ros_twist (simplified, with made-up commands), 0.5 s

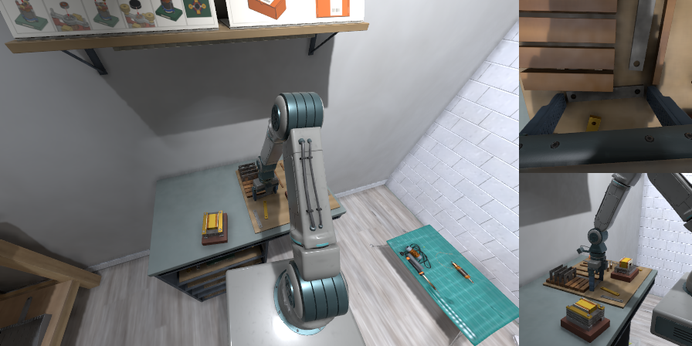R 513 20 22, 0 0 -100, 25 -97 0, 104. Base. Camera 2 137 748, 67 -11 -73, -17 -99 0

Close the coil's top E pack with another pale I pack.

twist: {linear: {x: 0.000, y: 0.000, z: 0.000}, angular: {x: 0.00, y: 0.00, z: 0.00}}
gripper: {position: 0.094}
cmd_vel: {linear: {x: 0.000, y: 0.000}, angular: {z: 0.000}}
